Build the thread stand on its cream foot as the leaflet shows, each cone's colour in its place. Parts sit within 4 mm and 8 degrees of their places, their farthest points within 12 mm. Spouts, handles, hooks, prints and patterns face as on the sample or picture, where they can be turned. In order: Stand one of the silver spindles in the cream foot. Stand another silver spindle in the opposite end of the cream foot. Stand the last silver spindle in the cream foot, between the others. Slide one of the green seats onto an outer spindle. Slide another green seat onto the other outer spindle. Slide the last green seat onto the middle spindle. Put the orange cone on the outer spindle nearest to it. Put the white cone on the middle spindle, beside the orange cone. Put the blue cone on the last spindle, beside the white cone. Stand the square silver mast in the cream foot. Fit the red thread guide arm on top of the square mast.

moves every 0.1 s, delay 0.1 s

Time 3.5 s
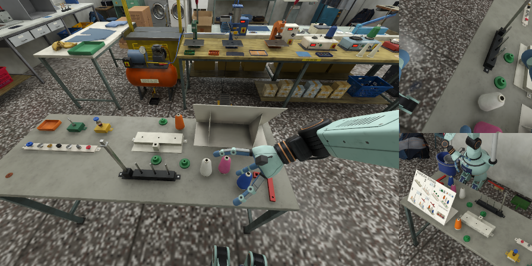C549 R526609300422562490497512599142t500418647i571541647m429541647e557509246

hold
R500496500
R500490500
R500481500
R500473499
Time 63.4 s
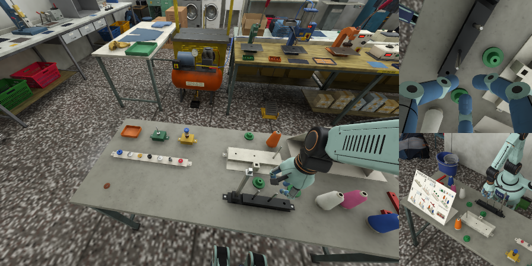C549 R574631299500600501515500599021t500482646i516509646m484509647e555507239

R498507496
hold
hold
hold
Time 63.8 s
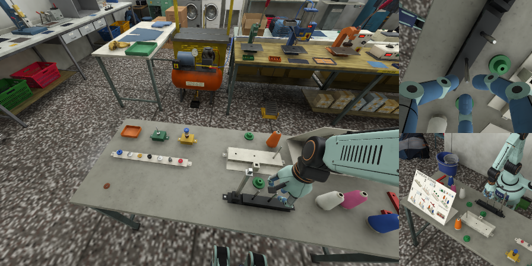C549 R573634295499600500515500599021t500482646i516509646m484509647e555507238

R501507502
R501515503500500499500
R501522503
R500527501
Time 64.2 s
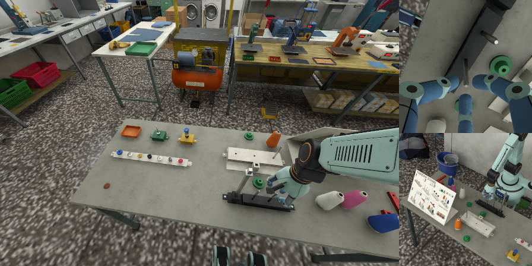C549 R573638296500600500515500599021t500482646i516509646m484509647e556508242

R500524500
R500517500
R500509499
R500503500
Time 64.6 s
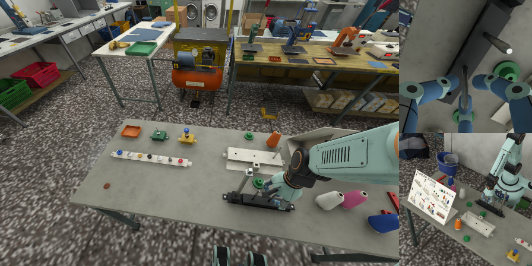C549 R573648296500600500515500599021t500482646i516509646m484509647e559511251

hold
R500500500t500505500i497498500m504498500
hold
Rt500505500i497498500m504498500
Rt500505500i496498500m505497500
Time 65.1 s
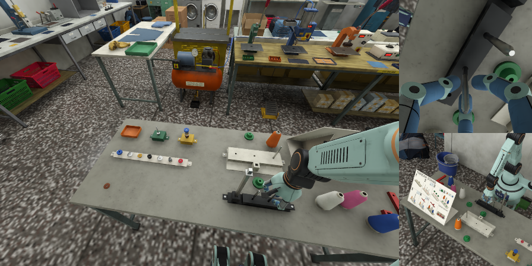C549 R573648296500600500515500599016t500485647i514508646m486508647e559511252

Rt500505500i496498500m505497500
Rt500505500i496498500m505497500
Rt500505500i496497500m505497500
Rt500502499i498498499m503498498
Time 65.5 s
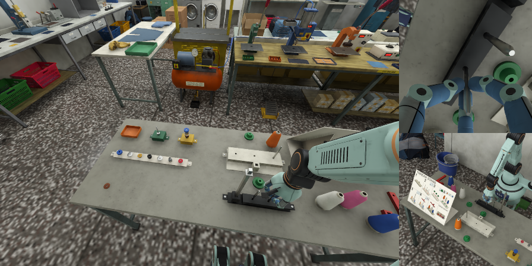C549 R573648296500600500515500599006t500490647i511507647m491505647e559511252

Rt500505496i493495495m508495494
Rt500509494i488493492m513493491
Rt500510494i487493491m514493491
Ri487493492m513493492
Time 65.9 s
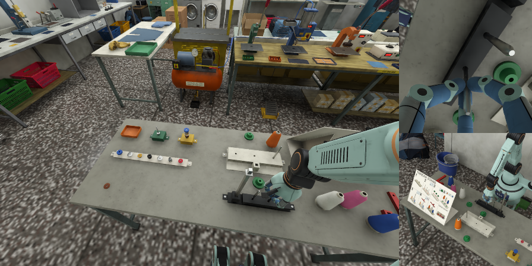C549 R573648296500600500515500599003t500491646i510505646m492504646e559511252

hold
Ri488493493
hold
R500498500
R500492500
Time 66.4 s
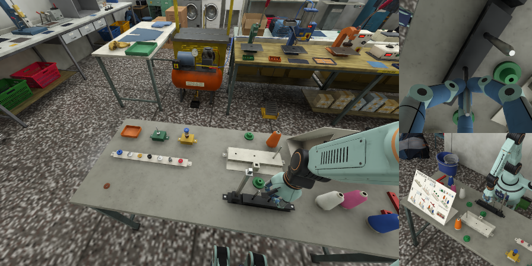C549 R573648296500600500515500599003t500492646i509505646m492504646e559511252

R500484500
R500476500
R500470499
R500463500
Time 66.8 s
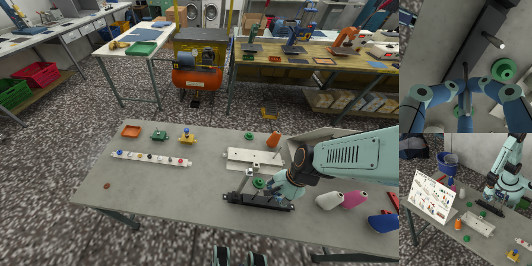C549 R573641296500600500515500599003t500492646i509505646m492504646e557509245

R499459502
R495466510
R491475521
R486489535
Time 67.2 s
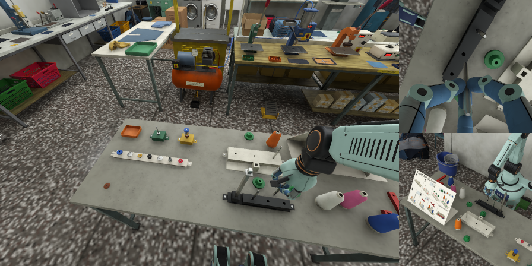C549 R572625298500600500515500599003t500492646i509505646m492504646e554506234

R482500546
R480509550
R479513550
R479515550
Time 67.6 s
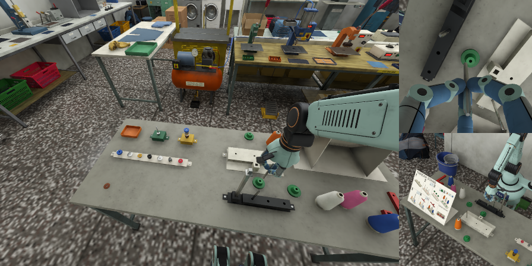C549 R565624316500600499515501599003t500492646i509505646m492504646e556509246

R479516550
R480517550
R480517549
R482518545
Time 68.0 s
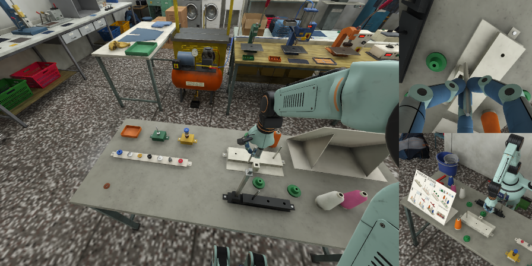C549 R557631337501600499515501599003t500492646i509505646m492504646e555517266

R485519538
R490519526
R495516514
R498509505
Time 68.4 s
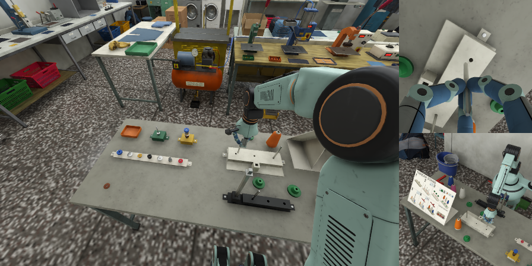C549 R550639353500600499515501599003t500492646i509505646m492504646e553528281

hold
Rm513494492
hold
Rt500511494i485492491m515493491
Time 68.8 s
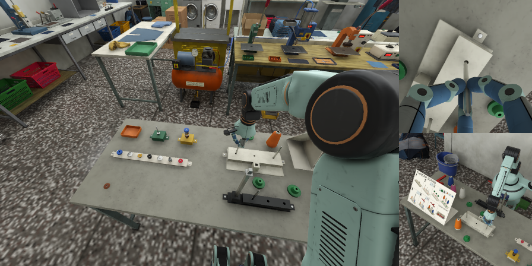C549 R550641355500600500515500599003t500492646i509505646m492504646e553529282

R500502500t500515492i481489487m519490487
R499504500501500500500t500515491i480489486m520490486
R499504501
R500503501i480488486
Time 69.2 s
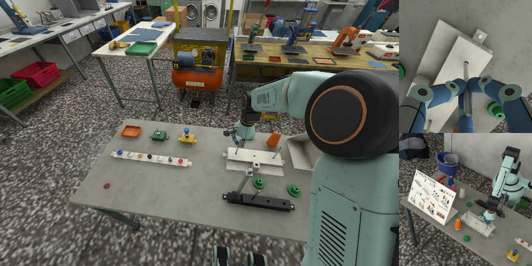C549 R549642355500600500515499599002t500492645i509506646m492504646e552529283

R501504500
R500505500
R500505500
R500505500
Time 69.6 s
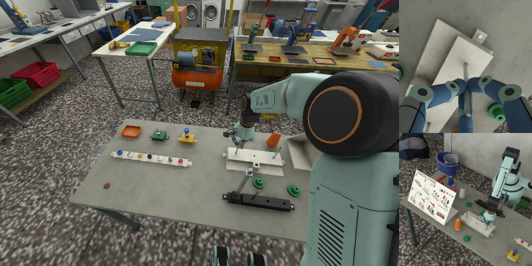C549 R549644355500600501515499599002t500493645i509506646m492504646e552530283

R500505500
R500506500
R500507500
R500507500
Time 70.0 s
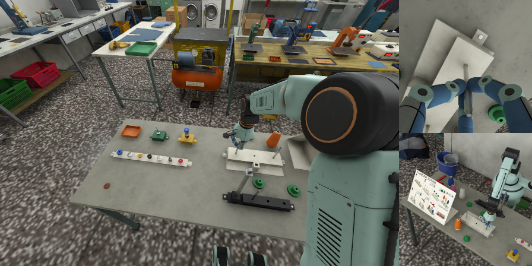C549 R549646355500600501515499599002t500493645i509506646m493504646e552530284

R500507500
R500507500
R500507500
R500507500
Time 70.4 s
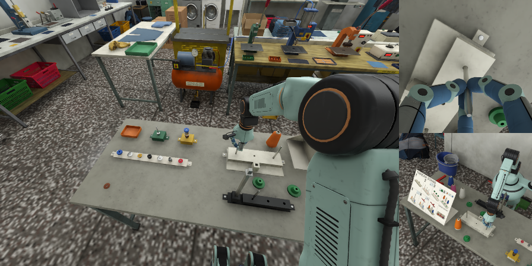C549 R549648355500600501515499599002t500493645i509506646m493504646e552532285

R500507500
R500507500
hold
R500500501
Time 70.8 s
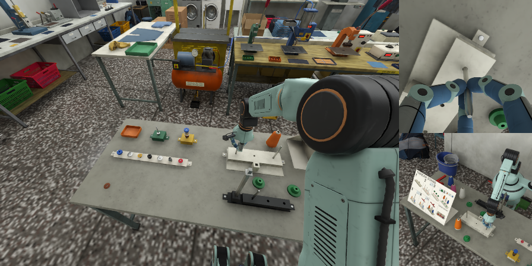C549 R549649356500600501515499599001t500493645i509506645m493504645e552532286

R500500500m520491487
hold
hold
hold
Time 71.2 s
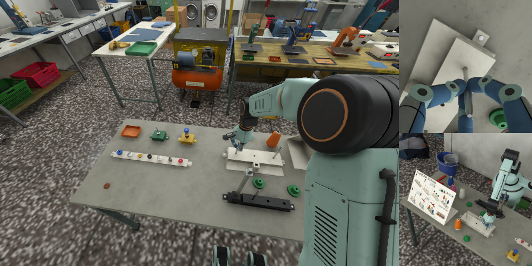C549 R549649355500600501515499599002t500493645i509506646m493504646e552532286

hold
Rt500511494i483490489m517493490
Rt500504498i493496497m507497497
Rt500499500i501500500m499500500
Rt500497500i503501500m498501500
Rt500497500i503502500m497501500
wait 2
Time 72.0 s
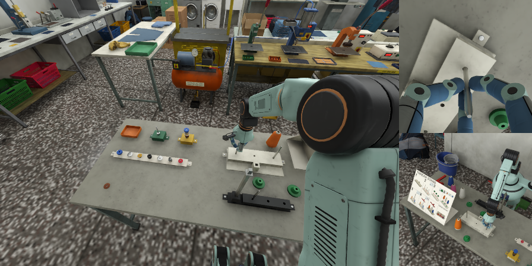C549 R549649355500600501515499599008t500489645i512507646m490505646e552532286

R500500499t500498500i499500500m498502500
R500499499t500494501i503501500m495503500
R500493500t500494501m495503500
R500485500t500495501
R500474500i502501500
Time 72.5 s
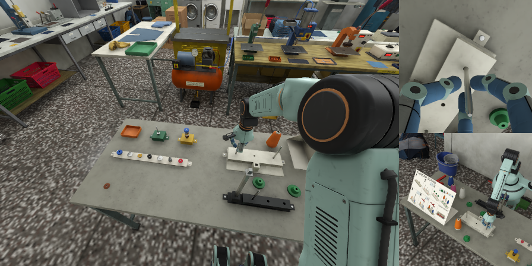C549 R550648355500600501515499599016t500484646i514508646m486508646e552532285

R500467499500498500500m499501500
R501470498500495499500t500499500
R502478496499492499500
R506485488499489500500
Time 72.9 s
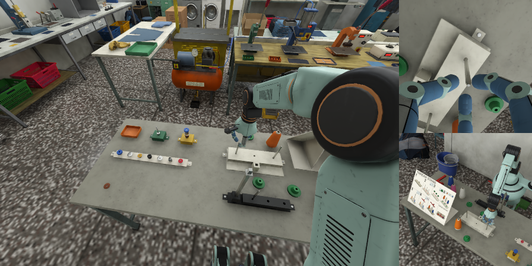C549 R550636355501600501512499599020t500482647i516509646m484509646e553527280

R512489478500487500500
R517493469500485500500
R520496464499483500500
R521497461499482500500
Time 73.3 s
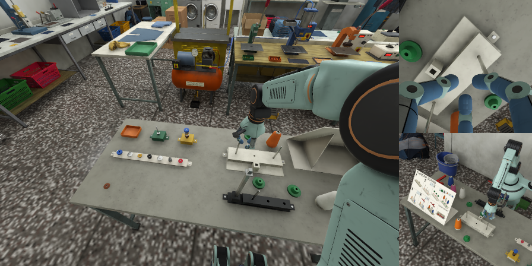C549 R554631346501600501492499600021t500481647i516509646m484509646e554521271

R521498459500482500500
R518499459500482500500
R515500459499482499500
R509500460499482499500
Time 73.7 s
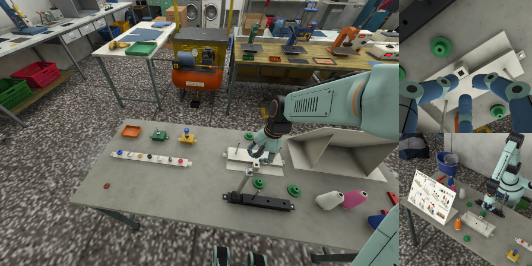C549 R563630328500600501465499594021t500481647i516509646m484509646e557513258

R503499460499482499500
R494499461499482500500
R486500462499482500500
R483504467499483500500
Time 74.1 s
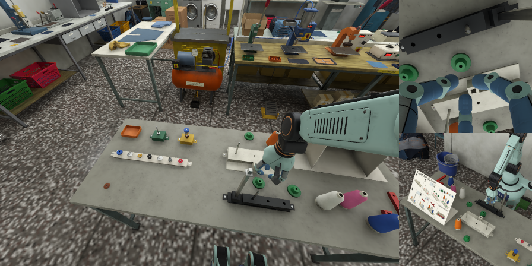C549 R564629311500600501441499581021t500481647i516509646m484509646e556509245

R483508472499485500500
R489510483499488500500
R495511492499492500500
R498508498500496500500
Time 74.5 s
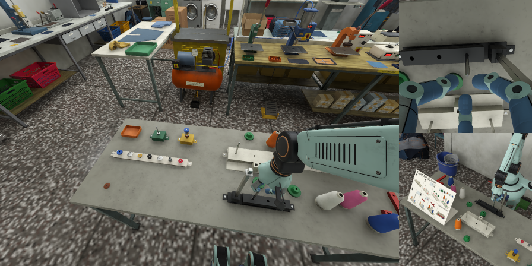C549 R558632299500600500424500565021t500481647i516509646m484509646e555507237

hold
hold
hold
R500507502
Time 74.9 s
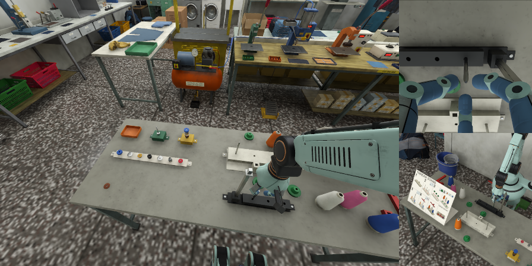C549 R557634298500600501422500562021t500481647i516509646m484509646e555507238

R500515503499500500500
R499523502
R500526501
R500523500
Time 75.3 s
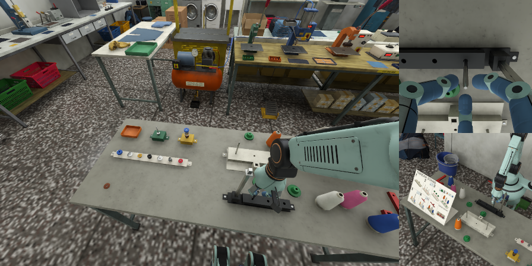C549 R557641299500600499422501562021t500481647i516509646m484509646e555509247

R500518499
R500509499
R500502500
hold
